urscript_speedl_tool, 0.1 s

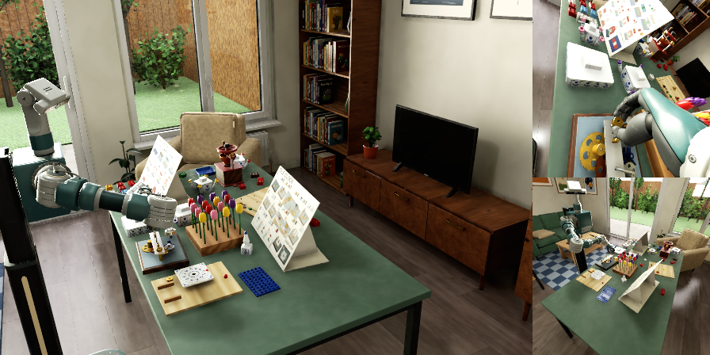R -512 922 1754, -2 100 1, 19 0 98, 14, tips 15 31 124, 24 60 126, 6 60 125, -10 43 56, -22 42 51. Base. Camera 1787, -1 38 92, 100 4 0

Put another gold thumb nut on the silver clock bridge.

speedl(in_tool([0.000, 0.000, 0.000, 0.00, 0.00, 0.00]), a=5)
rq_move(254)
set_thumb([0.000, 0.000, 0.000])
set_index([0.000, 0.000, 0.000])
set_middle([0.000, 0.000, 0.000])
set_ring([0.000, 0.000, 0.000])
set_little([0.000, 0.000, 0.000])
set_base([0.000, 0.000, 0.00])
